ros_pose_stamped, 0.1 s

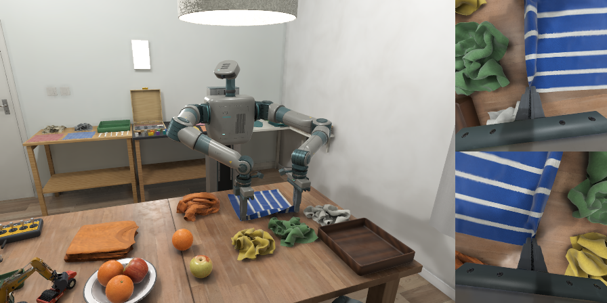R 672 -132 15, 0 0 -100, 100 1 0, 2. L 699 128 32, 0 0 -100, -100 0 0, 2. Base. Camera 1730 -536 712, -91 28 -32, 30 96 0
right_pose: {position: {x: 0.6719, y: -0.1318, z: 0.0153}, orientation: {x: 0.705, y: 0.709, z: -0.001, w: 0.001}}
right_gripper: {position: 0.0024}
left_pose: {position: {x: 0.6991, y: 0.1276, z: 0.0320}, orientation: {x: 0.706, y: -0.708, z: 0.001, w: 0.001}}
left_gripper: {position: 0.0019}
base: {forward: 0.0000, left: 0.0000, turn_left: 0.000}

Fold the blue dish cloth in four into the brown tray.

right_pose: {position: {x: 0.6754, y: -0.1323, z: 0.0133}, orientation: {x: 0.705, y: 0.709, z: 0.001, w: 0.003}}
right_gripper: {position: 0.0174}
left_pose: {position: {x: 0.6992, y: 0.1277, z: 0.0320}, orientation: {x: 0.707, y: -0.708, z: 0.001, w: 0.000}}
left_gripper: {position: 0.0002}
